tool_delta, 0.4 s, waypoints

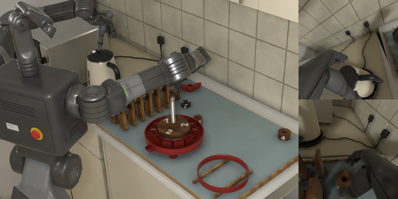R 32 1109 1861, -41 91 -8, -18 1 98, 68, tips 15 5 124, 24 88 126, 6 88 126, -10 40 66, -21 39 60. L -239 898 1897, 0 100 0, -45 0 -89, 96, tips 15 12 123, 21 -106 124, 4 -106 125, -13 -107 122, -28 -104 102. Base. Camera 1186, -4 53 84, 100 7 0

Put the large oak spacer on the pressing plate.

R482501537499499500501t500500500i500500500m500500500r500500500l500500500 L500500500 B500500500
